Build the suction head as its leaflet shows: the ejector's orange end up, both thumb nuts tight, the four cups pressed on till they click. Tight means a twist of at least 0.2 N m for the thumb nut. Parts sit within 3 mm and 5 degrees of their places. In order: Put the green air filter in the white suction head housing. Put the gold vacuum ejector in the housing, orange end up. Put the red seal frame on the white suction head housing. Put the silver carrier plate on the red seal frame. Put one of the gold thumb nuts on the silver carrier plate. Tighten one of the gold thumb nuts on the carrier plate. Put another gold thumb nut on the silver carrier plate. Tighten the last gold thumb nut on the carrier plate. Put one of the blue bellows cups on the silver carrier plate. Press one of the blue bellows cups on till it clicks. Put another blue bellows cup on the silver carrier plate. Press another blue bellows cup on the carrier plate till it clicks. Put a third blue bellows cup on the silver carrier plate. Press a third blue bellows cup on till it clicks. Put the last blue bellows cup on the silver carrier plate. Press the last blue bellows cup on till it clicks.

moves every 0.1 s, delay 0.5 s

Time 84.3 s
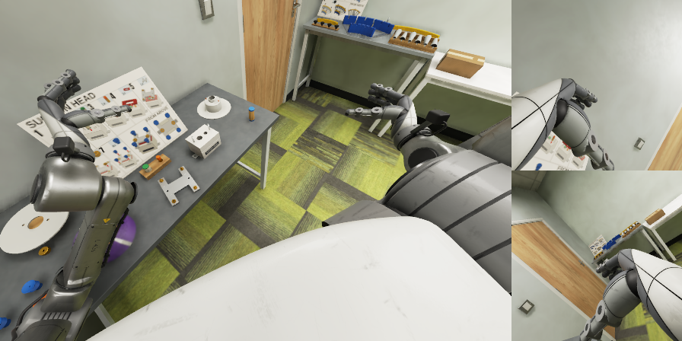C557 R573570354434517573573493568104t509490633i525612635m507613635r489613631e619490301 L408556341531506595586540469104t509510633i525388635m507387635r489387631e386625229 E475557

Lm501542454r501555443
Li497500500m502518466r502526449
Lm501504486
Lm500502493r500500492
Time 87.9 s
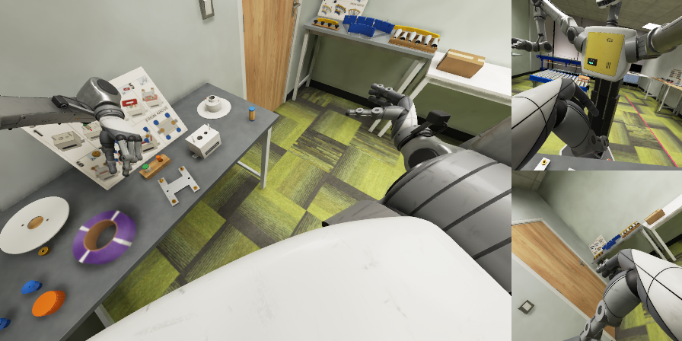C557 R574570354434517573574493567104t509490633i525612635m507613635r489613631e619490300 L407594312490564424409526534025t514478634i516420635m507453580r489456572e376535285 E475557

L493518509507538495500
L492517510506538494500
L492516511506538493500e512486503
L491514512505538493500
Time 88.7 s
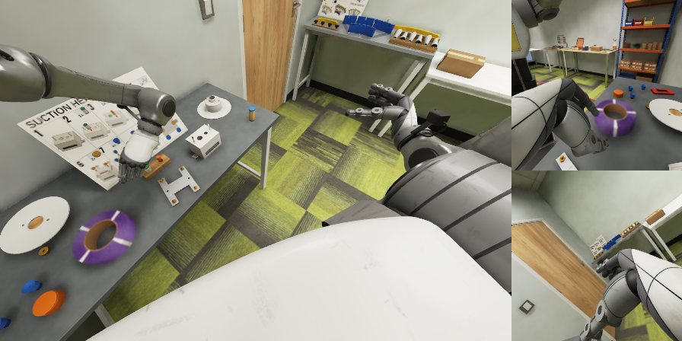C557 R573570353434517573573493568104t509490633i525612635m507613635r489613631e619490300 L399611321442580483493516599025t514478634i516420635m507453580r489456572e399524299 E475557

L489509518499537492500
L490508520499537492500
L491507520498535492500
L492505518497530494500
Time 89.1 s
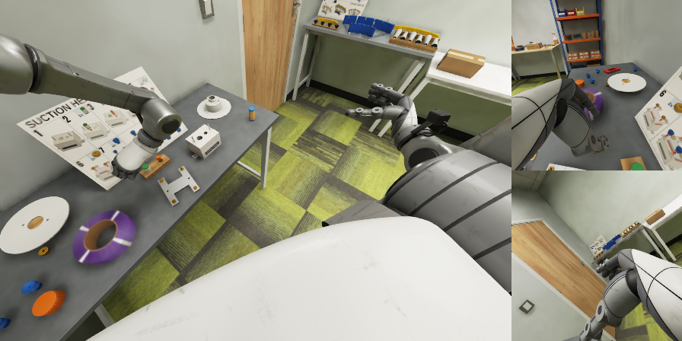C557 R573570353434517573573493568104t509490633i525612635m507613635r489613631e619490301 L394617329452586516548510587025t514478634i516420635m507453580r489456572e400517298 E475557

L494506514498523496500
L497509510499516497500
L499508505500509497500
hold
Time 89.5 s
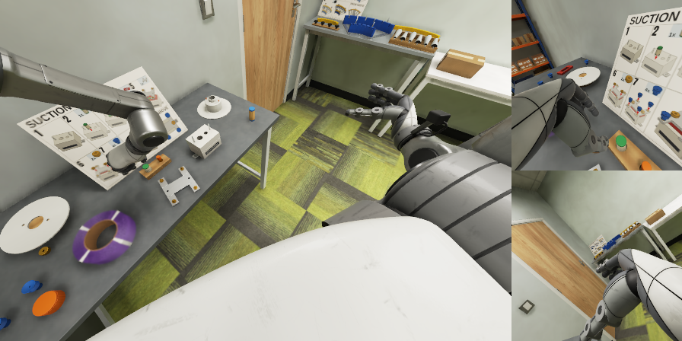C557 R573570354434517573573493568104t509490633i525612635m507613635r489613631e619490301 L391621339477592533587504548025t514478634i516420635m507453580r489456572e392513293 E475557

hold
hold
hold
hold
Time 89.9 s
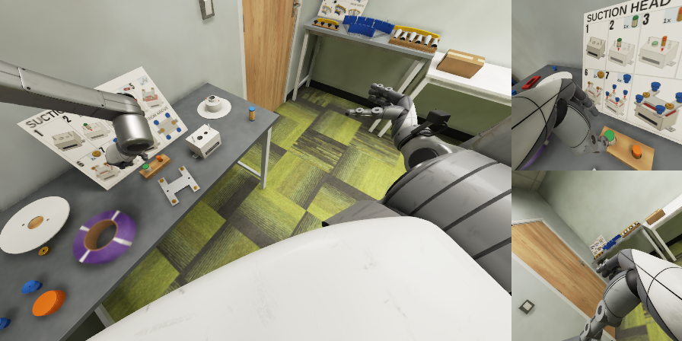C557 R574570354434517573573493568104t509490633i525612635m507613635r489613631e619490301 L389625344492594534598501520025t514478634i516420635m507453580r489456572e387512289 E475557

hold
hold
L499509499
L497518499
L496524501e495527505
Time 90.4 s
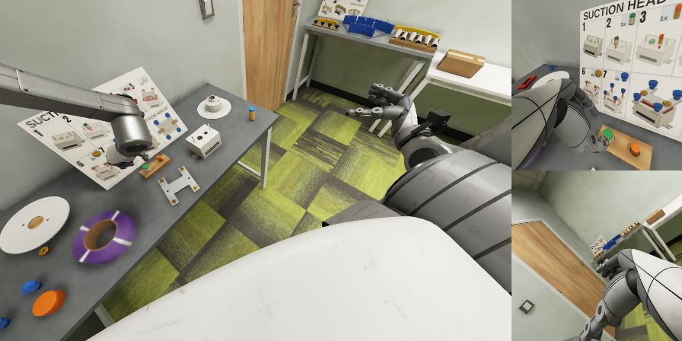C557 R574570354434517573573493568104t509490633i525612635m507613635r489613631e619490301 L389625345494594534598500519025t514478634i516420635m507453580r489456572e386513288 E475557

L496526502e493531504
L497522502
L499515501
L500507500
hold
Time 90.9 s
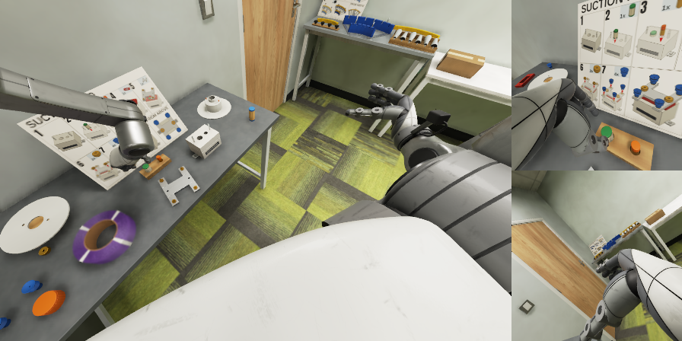C557 R573570354434517573573493568104t509490633i525612635m507613635r489613631e619490301 L388632345494594534598500519025t514478634i516420635m507453580r489456572e385519290 E475557

hold
L499499498
Li500501500
Lt501496500i500505500
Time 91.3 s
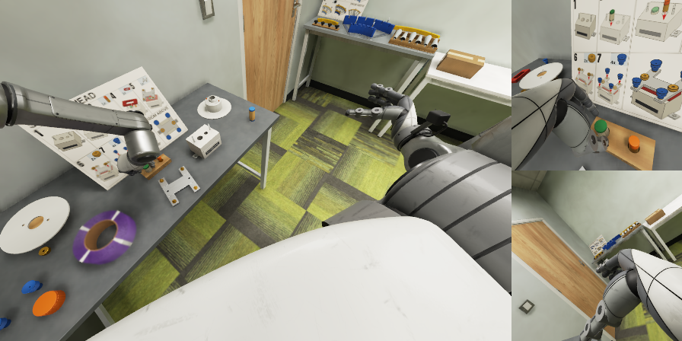C557 R574570353434517573573493568104t509490633i525612635m507613635r489613631e620490301 L388639346494594534598500519025t514478634i516420635m507453580r489456572e385526291 E475557

hold
Li500505500
Lt501497500i500505500
Li500505500
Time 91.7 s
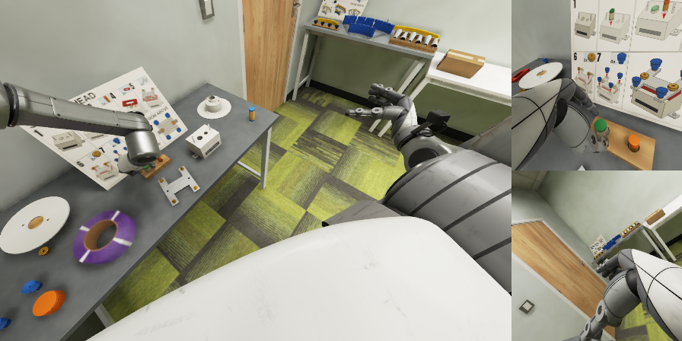C557 R574570354434517573573493568104t509490633i525612635m507613635r489613631e619490301 L387639346494594534598500519025t514478634i516420635m507453580r489456572e385526291 E475557

Lt501497501i500505500
Li500505500
Lt501497500i500505500
Lt501495500i500505500
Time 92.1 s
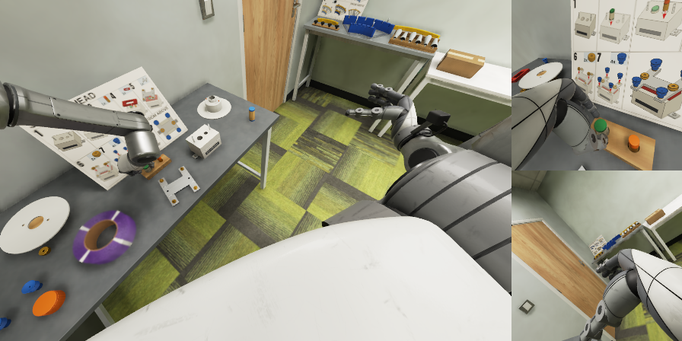C557 R574570354434517573573493568104t509490633i525612635m507613635r489613631e619490301 L387639346494594534598500519019t515474634i517425635m507453580r489456572e385526291 E475557

Lt501495500i500505500
Lt500497499i500504499
Lt500492498i501509497m500500498r500500498
Lt501487496i502513495m500500496r500500497
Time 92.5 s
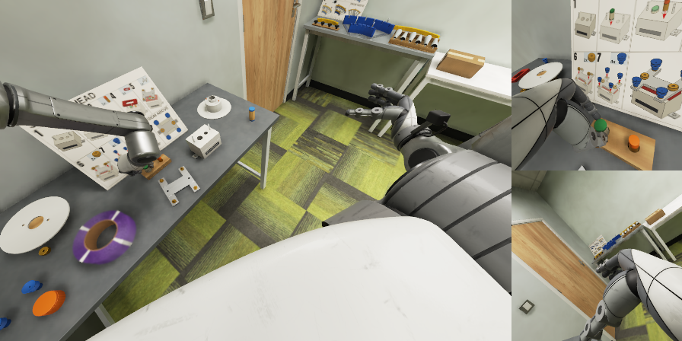C557 R574570354434517573573493568104t509490633i525612635m507613635r489613631e619490301 L387639346494594534598500519012t515471634i517432636m507453580r489456572e385526291 E475557

L500499499t501485496i502513495r500500497
L500496499t501484496i502514496m500500497r500500497
L500492499t501484496m500500497r500500497
L499488498t501484496m500500497r500500497
L499485498t501485496m500500497r500500497
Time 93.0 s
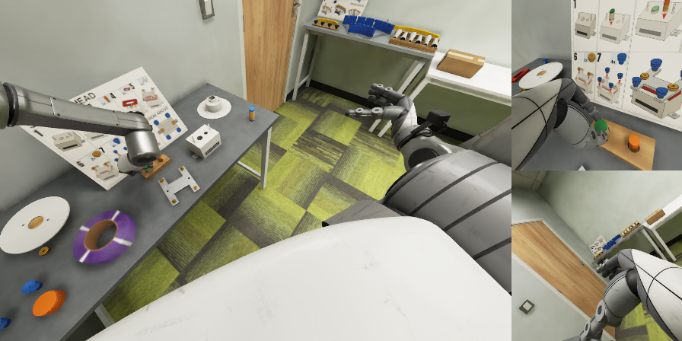C557 R574570354434517573573493568104t509490633i525612635m507613635r489613631e619490301 L387639346494594534598500519010t515470634i517434635m507453579r489456571e385526291 E475557

L500487499t501485496m500500497r500499497
L500490499t501485496m500500497r500499497
Lt501485496m500500497r500499497
L499498498t501485496m500500497r500499497
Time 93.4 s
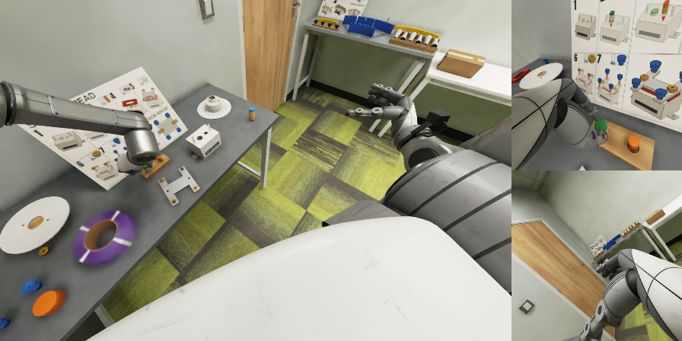C557 R574570354434517573573493568104t509490633i525612635m507613635r489613631e619490301 L388638346494594534598500519009t515469634i517435636m507453576r489456567e385525291 E475557

Lt501485496m500500497
Lt501485496m500499498r500499499
L500499499t501485496m500499498
Lt501485496
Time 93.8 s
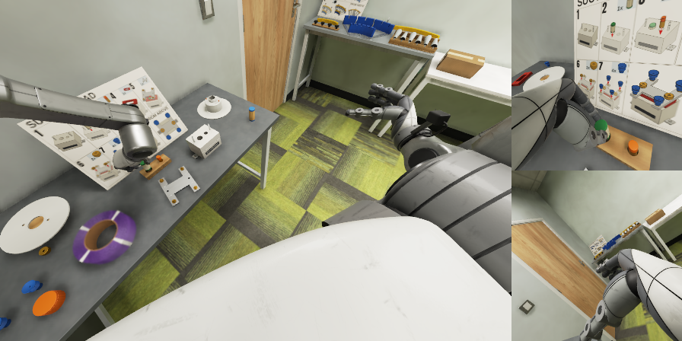C557 R574570354434517573573493568104t509490633i525612635m507613635r489613631e619490301 L388633346494594534598500519009t515469634i517435636m507452572r489455563e384521290 E475557

L503494501t501485496
L510486503t501485496
L519480511500501501500t501485496
L529478522500502500500t501485496i503515495
L534480530500511500500t501485496
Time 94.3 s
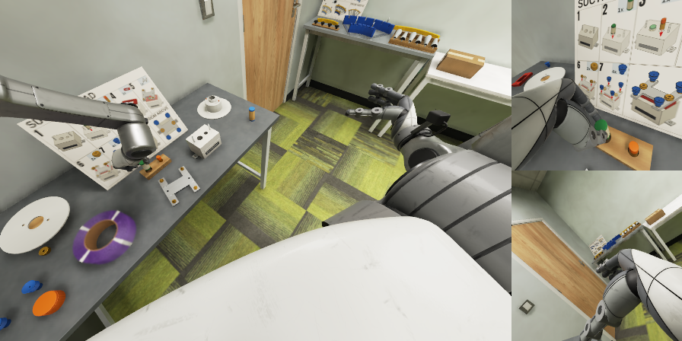C557 R574570354434517573573493568104t509490633i525612635m507613635r489613631e619490301 L387632346494594534598500519010t515469634i517435636m507452568r489454560e384521289 E475557

L534483532500525500500t501485496
L532485531501535500500t501485496
L531487530501539500500t501485496e504488498
L532488529501540500500t501485496
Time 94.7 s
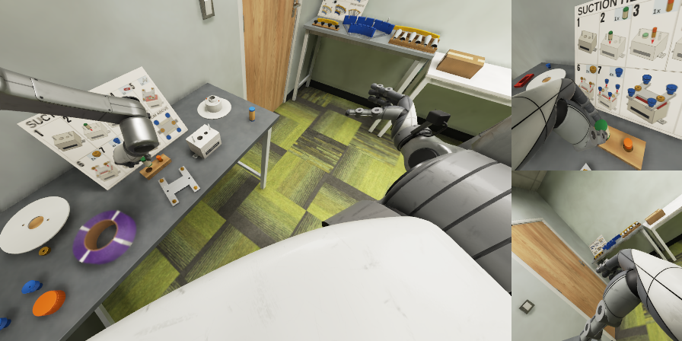C557 R574570354434517573573493568104t509490633i525612635m507613635r489613631e620490301 L394626350493594534598500518010t515469634i517435636m507451568r489454561e389518292 E475557

L533489530501540500500t501485496
L535490530501539500500t501485496
L536493528501539499500t501485496
L535497519501537499500t501485496e503505504
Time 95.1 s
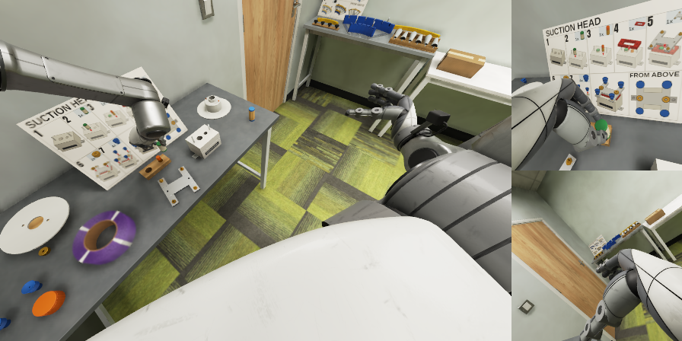C557 R573571353434517573573494568104t509490633i525612635m507613635r489613631e619490300 L407620362504594534599501487010t515469634i518435636m507451567r489454561e392514293 E475557

L532502507502532499500t501485496
L523507499502523499500t501485496
L511511494501512499500t501485496
L503510494t501485496
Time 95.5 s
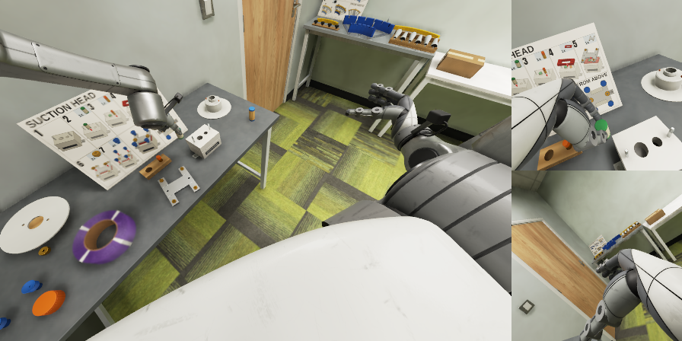C557 R573570354434517573573493568104t509490633i525612635m507613635r489613631e619490301 L425616377523594524571501429010t515469634i518435636m507451567r489454561e393512293 E475557

L500506496t501485496
Lt501485496
Lt501485496
Lt501485496
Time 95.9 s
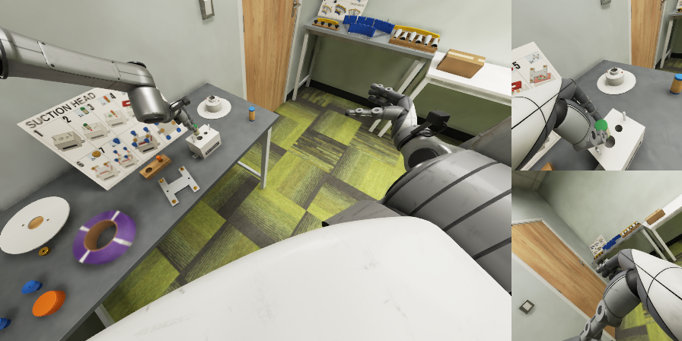C557 R573570353434517573573493568104t509490633i525612635m507613635r489613631e619490300 L437618380531594514537501407010t515469634i518435636m507451567r489454561e394515295 E475557

Lt501485496
Lt501485496
hold
hold
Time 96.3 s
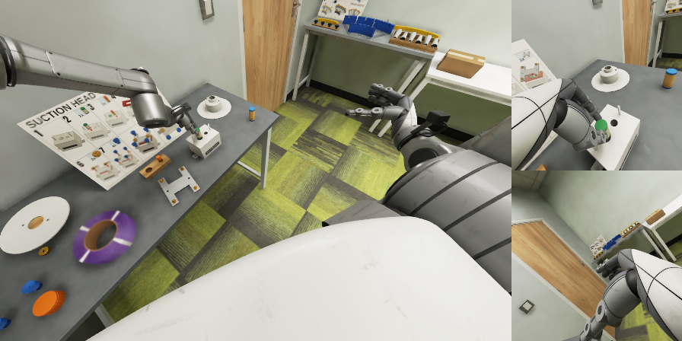C557 R573570353434517573573493568104t509490633i525612635m507613635r489613631e619490301 L438620379532594514536501407010t515469634i518435636m507451567r489454561e394516295 E475557

L499499497
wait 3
L499501498499500500500
L499503498
L500503499499501499500
L500504499
L499505498500500500500
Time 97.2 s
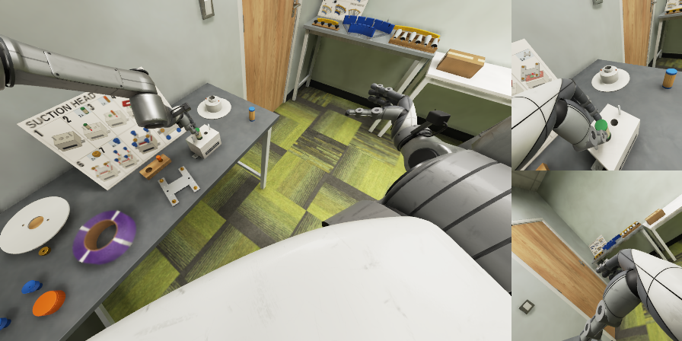C557 R573570353434517573573493568104t509490633i525612635m507613635r489613631e619490301 L437620379532594514536501407010t515469634i518435636m507451567r489454561e394516295 E475557

L499505498
L499505498
L500505498
L500505498
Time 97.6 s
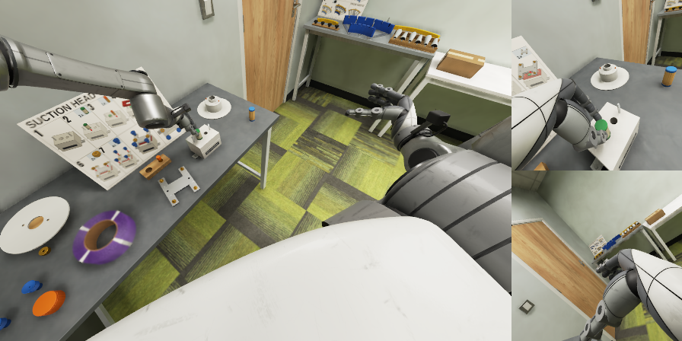C557 R573570353434517573573493568104t509490633i525612635m507613635r489613631e619490300 L437622379533594512535500406010t515469634i518435636m507451567r489454561e394517295 E475557

L500505498
L500505498
L500505498
L500505498
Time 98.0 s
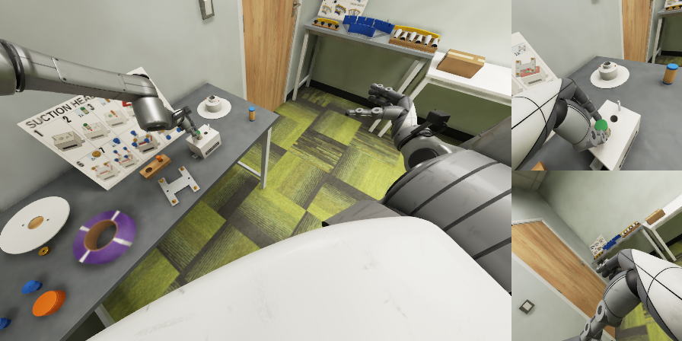C557 R573570353434517573573493568104t509490633i525612635m507613635r489613631e619490301 L437625379532594512535500406010t515469634i518435636m507451567r489454561e394519296 E475557

L499504498
L499504498
L500503498
hold
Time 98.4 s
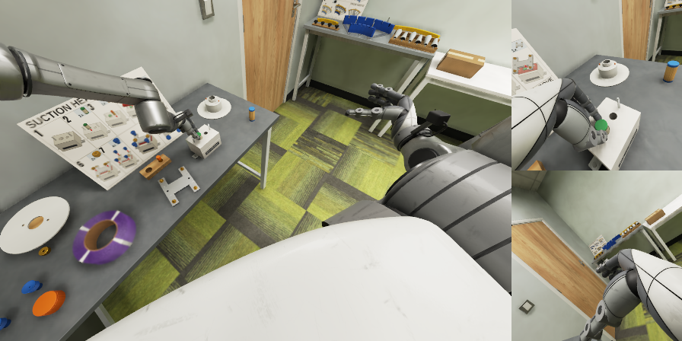C557 R573570353434517573573493568104t509490633i525612635m507613635r489613631e619490300 L437627379532594512535500406010t515469634i518435636m507451567r489454561e394521296 E475557

hold
L499499498t502490498i501510497
L499498499t500498499i500502499
Lt500501500i500499500
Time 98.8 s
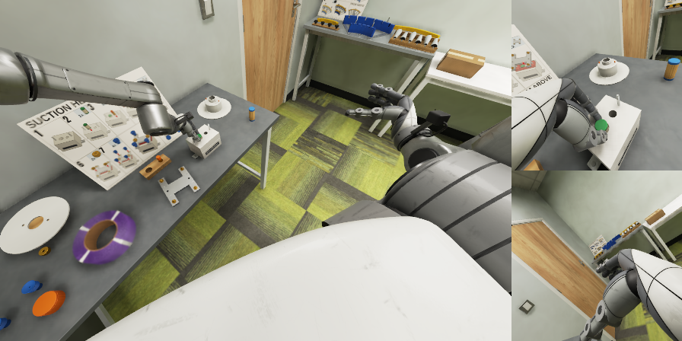C557 R573570353434517573573493568104t509490633i525612635m507613635r489613631e619490300 L437629379532594512535500406010t515469634i518435636m507451567r489454561e394523296 E475557

L500498498
Lt500501500i500499500
hold
Lt500504500i500497500
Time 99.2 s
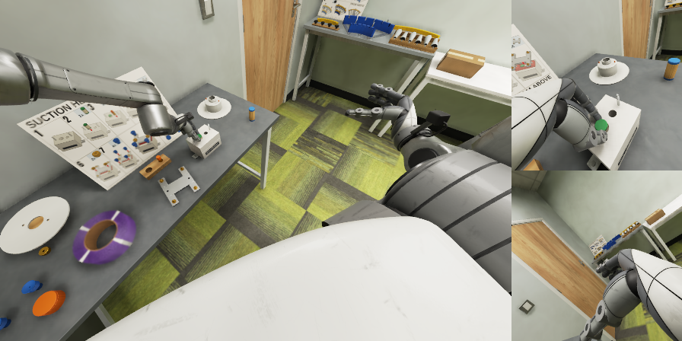C557 R573570353434517573573493568104t509490633i525612635m507613635r489613631e619490300 L437629379532594512535500406010t515469634i518434636m507451567r489454561e394523296 E475557

Lt499506500i499492500m500501505r500501504
Lt499505500r500501506
Lt500502500m500500506r500501506
Lt500499500m500500507r500501506
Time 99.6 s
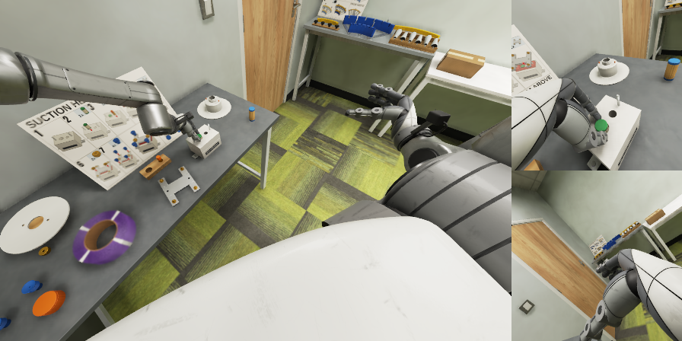C557 R573570353434517573573493568104t509490633i525612635m507613635r489613631e619490301 L437629379532594512535500406013t515471634i518432636m507451567r489454561e394523296 E475557

L499497498m500500506r500501505
L499487498500499500500m500501504r500501504
L496476496500497500500m500500502e503480496
L485470489500493500500m500500502
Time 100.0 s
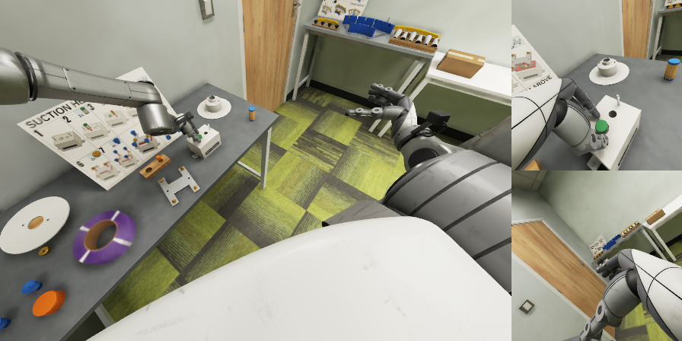C557 R573570353434517573573493568104t509490633i525612635m507613635r489613631e619490300 L437629379532594512535500406021t514476634i517425636m507452572r489455565e394523296 E475557

L471471481500489500500
L460478475500487500500
L454488472500486500500
L452497472500486500500e475494477
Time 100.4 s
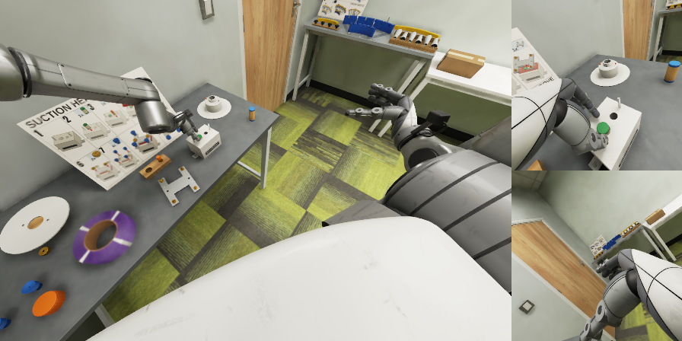C557 R573570353434517573573493568104t509490633i525612635m507613635r489613631e619490300 L437625379532594512536500407020t514475634i517424636m507453578r489456571e394521296 E475557

L452503473499486500500
L454509473499486500500
L456515474500486500500
L464522480500487501500
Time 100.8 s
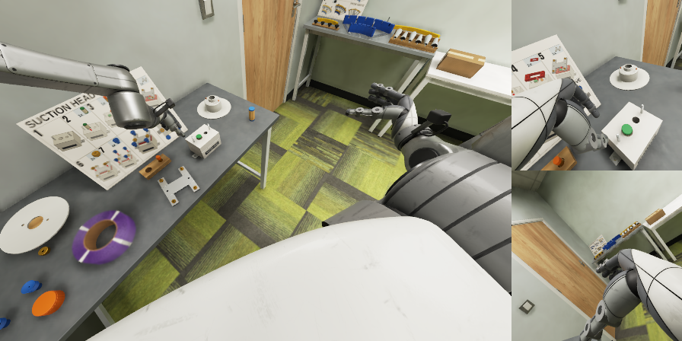C557 R573570353434517573573493568104t509490633i525612635m507613635r489613631e619490301 L423614371530594518551500414020t514475634i517424636m507453580r489456571e386511288 E475557

L475526487500489501500
L488524494500493500500e499517506
L497519499500497500500
L501510500
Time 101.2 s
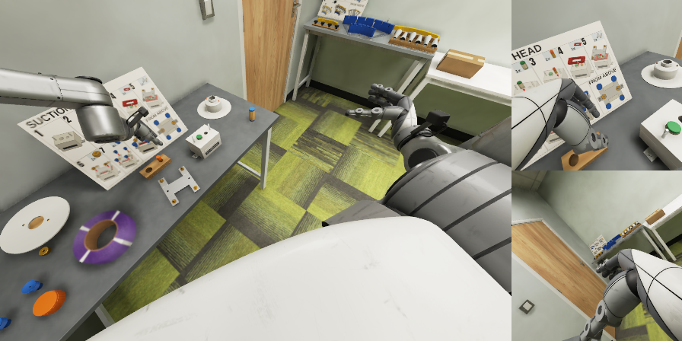C557 R574571354434517573573493568104t509490633i525612635m507613635r489613631e619490301 L403617361526594524568500427020t514475634i517424636m507453580r489456571e375510277 E475557

hold
hold
hold
L500507500
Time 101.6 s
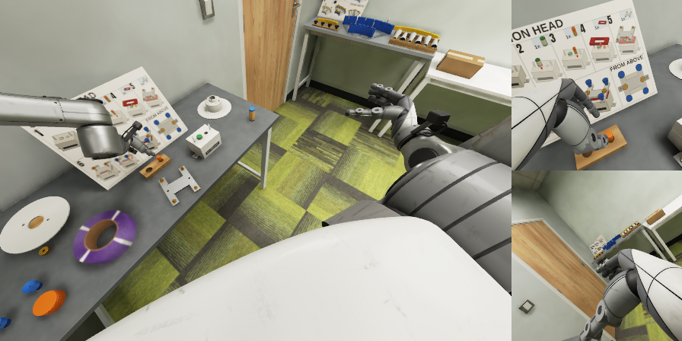C557 R574570354434517573573493568104t509490633i525612635m507613635r489613631e620490301 L394628357523594527577500436020t514475634i517424636m507453580r489456571e371519276 E475557

L500514501
L501518501
L501519501500499500500
L501516501
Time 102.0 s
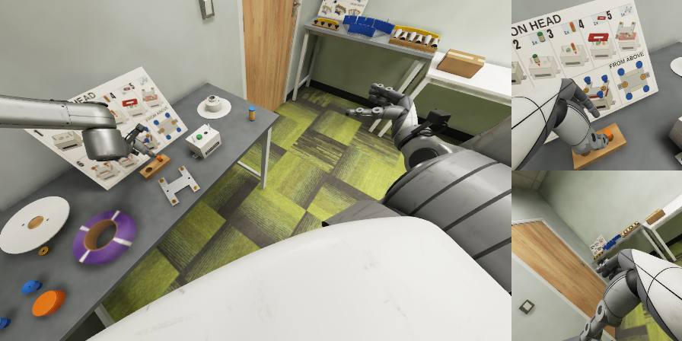C557 R574570354434517573573493568104t509490633i525612635m507613635r489613631e619490301 L395628357522594527577500437020t514475634i517424636m507453580r489456571e371519276 E475557

L501511500
hold
L500501499
hold
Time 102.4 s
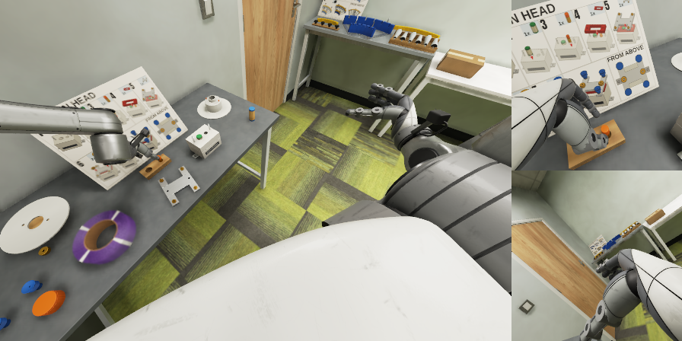C557 R574570354434517573573493568104t509490633i525612635m507613635r489613631e619490301 L395635358522594527577500437020t514475634i517424636m507453580r489456571e371524278 E475557

hold
Lt500498500i499504499
Lt501494500i500507499
hold
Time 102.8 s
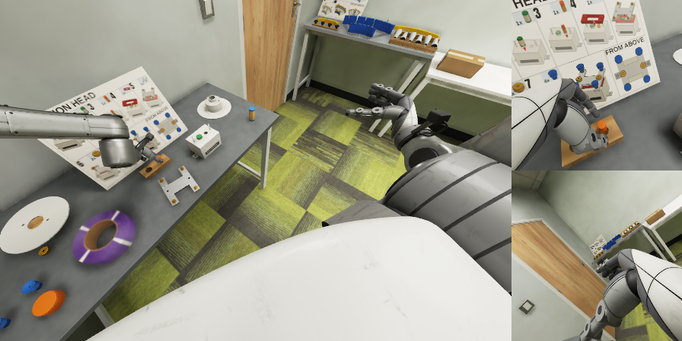C557 R574570354434517573573493568104t509490633i525612635m507613635r489613631e619490301 L395639358522594527578500437020t514475634i517424636m507453580r489456571e372528280 E475557

Lt501495500i500505500
Lt501496500i500504500
Lt501496500i500504500
Lt501496500i501505500
Lt501495500
Lt501495500i501504500
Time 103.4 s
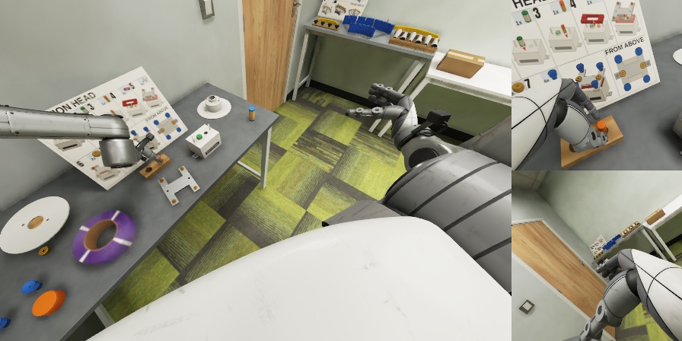C557 R574570354434517573573493568104t509490633i525612635m507613635r489613631e619490301 L395639358522594527578500437012t515470634i517430635m507453580r489456571e372528280 E475557

Lt500499500i500501500
Lt500495498i500507498m500500499r500500499
Lt501489496i502512496m500500496r500500497
L500499499t501486495i502514495
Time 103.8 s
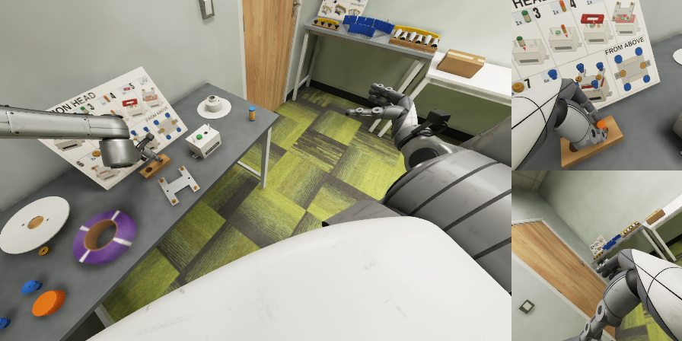C557 R574570354434517573573493568104t509490633i525612635m507613635r489613631e619490301 L395639358522594527578500437005t516465634i517435635m507453580r489456571e372528280 E475557

L500496498t501486495m500500497r500500497
L500492498t501486496i502514495m500500497r500500497
L499487499t501486496m500500497r500500497
L499484499t501487496m500500497r500500497
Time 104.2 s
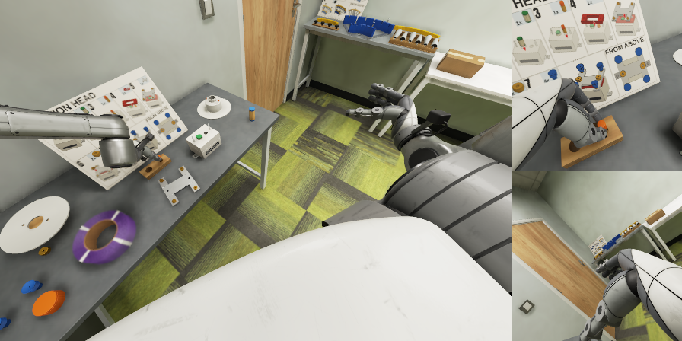C557 R574570354434517573573493568104t509490633i525612635m507613635r489613631e619490301 L395639358522594527578500437003t516464634i517436636m507453579r489456571e372528280 E475557

L500486499t501486496m500500497r500499497
L500490499t501486496m500500497r500499497
Lt501486496m500500497r500499497
Lt501487496m500500497r500499497
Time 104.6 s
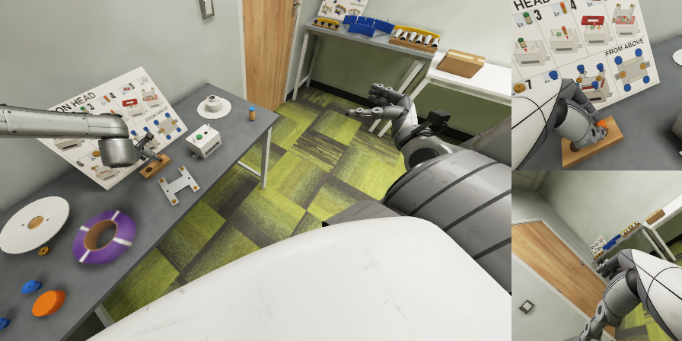C557 R574570354434517573573493568104t509490633i525612635m507613635r489613631e619490301 L396637358522594527578500437002t516463634i517437635m507452575r489456567e371526279 E475557

Lt501487495m500500497
Lt501487495m500499498r500499499
L501497499t501487495r500499499
L506489501500501500500t500487496e506491504
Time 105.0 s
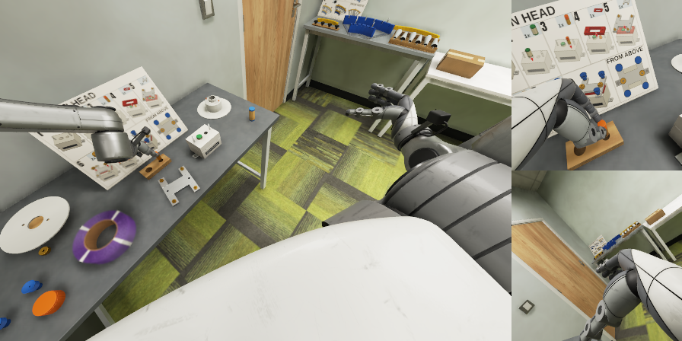C557 R574570354434517573573493568104t509490633i525612635m507613635r489613631e619490301 L395632358522594527578500437002t516463634i517437635m507452572r489455563e371523278 E475557

L513481506500502500500t500487496
L524476513500503500500t500487496
L534474519500504500500t500486496
L540474522500504499500t500486496
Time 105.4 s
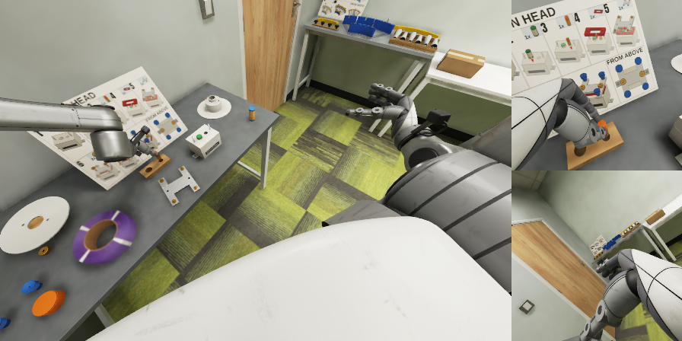C557 R574570354434517573573493568104t509490633i525612635m507613635r489613631e619490301 L395632359522594527578500437002t516463634i517437635m507452568r489454561e371523278 E475557

L543478523500504499500t500486496e527490520
L543481524500505499500t500487496e529493521
L544483525501505499500t500487496e529497521
L545487525501504499500t500487496
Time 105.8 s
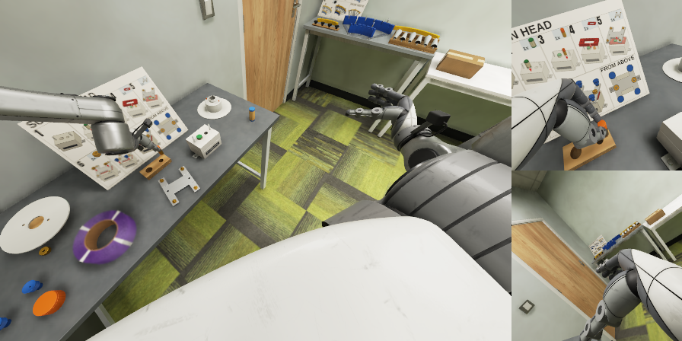C557 R574570354434517573573493568104t509490633i525612635m507613635r489613631e620490301 L402626362523594526576500435002t516463634i517437635m507451568r489454560e375518280 E475557

L544493524500504499500t500486496
L538504520500504499500t500486496
L528513515501503499500t500486496
L515516508501502499500t500487496
